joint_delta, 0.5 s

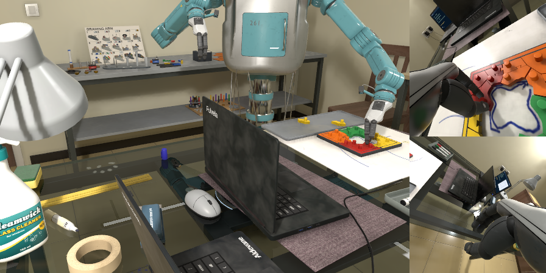R joints 36 46 -24 131 46 -94 33, 439 -230 290, 0 0 -100, 97 26 0, 31, tips 15 24 124, 24 70 125, 6 70 125. L joints 40 38 -37 51 75 -42 -39, 558 379 27, -1 -1 -100, -90 43 1, 3, tips 15 -32 125, 16 -57 126, 6 -44 71. Torso joints 363. Base. Camera 1711 6 469, -91 -16 -37, -17 99 -1

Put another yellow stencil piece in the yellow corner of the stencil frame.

R499500500500499500500501t500500500i500500500m500500500 L437586490674484493595509t500505500i499492500m500500502 B500500500
